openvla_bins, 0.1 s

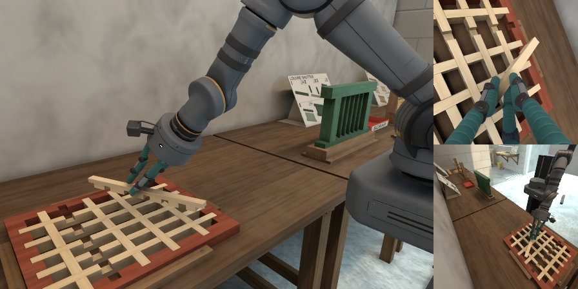R -190 94 690, -61 62 48, -67 -73 9, 21. Base. Camera 397, 1 -95 -31

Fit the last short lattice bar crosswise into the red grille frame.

123 129 124 128 133 130 18 128 128 128
